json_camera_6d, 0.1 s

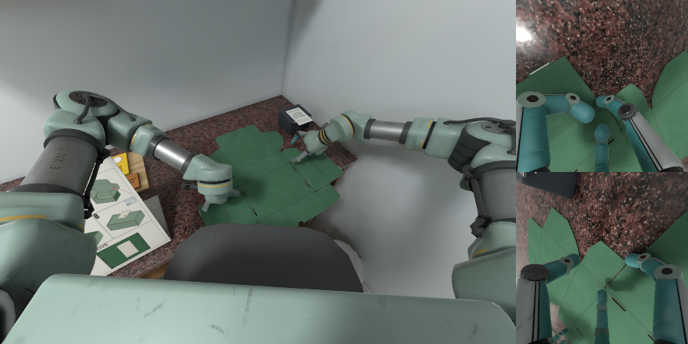R 170 -87 731, -40 22 89, 38 92 -5, 75, tips 0 -45 147, 40 24 146, -39 22 147. L -146 82 630, -19 28 94, -45 -87 17, 10, tips 0 -1 146, 17 -10 108, -16 -9 108. Base. Head 3 54. Camera 1392, 0 -59 -81
{"right": {"position": [0.170, -0.087, 0.731], "rotation": [0.830, -0.320, 0.457, 0.384, 0.922, -0.052], "gripper": 0.075, "thumb": [0.000, -0.045, 0.147], "index": [0.040, 0.024, 0.146], "middle": [-0.039, 0.022, 0.147]}, "left": {"position": [-0.146, 0.082, 0.630], "rotation": [-0.870, 0.395, -0.294, -0.455, -0.874, 0.172], "gripper": 0.010, "thumb": [0.000, -0.001, 0.146], "index": [0.017, -0.010, 0.108], "middle": [-0.016, -0.009, 0.108]}, "base": [0.000, 0.000, 0.000], "head": [0.054, 0.934]}

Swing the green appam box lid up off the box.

{"right": {"position": [0.183, -0.089, 0.716], "rotation": [0.889, -0.218, 0.403, 0.296, 0.944, -0.143], "gripper": 0.076, "thumb": [0.000, -0.045, 0.147], "index": [0.039, 0.029, 0.147], "middle": [-0.039, 0.023, 0.147]}, "left": {"position": [-0.145, 0.045, 0.612], "rotation": [-0.871, 0.395, -0.292, -0.454, -0.874, 0.173], "gripper": 0.011, "thumb": [0.000, -0.002, 0.146], "index": [0.017, -0.009, 0.108], "middle": [-0.016, -0.009, 0.108]}, "base": [0.000, 0.000, 0.000], "head": [0.054, 0.934]}
